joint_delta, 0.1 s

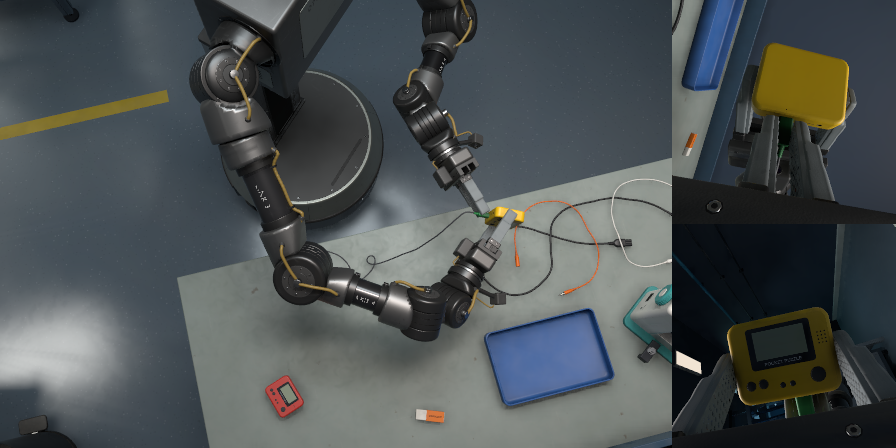R joints 59 36 -53 64 -54 49 -51, 632 -163 191, 7 100 -7, -9 -6 -99, 74. L joints 40 -3 -79 93 46 -41 -67, 584 -161 187, 88 -48 -5, 9 7 99, 11. Torso joints 744. Camera 495 -575 1436, -12 18 -98, 86 52 0

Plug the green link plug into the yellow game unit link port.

R500500500499501498500490 L499500498503501501499489
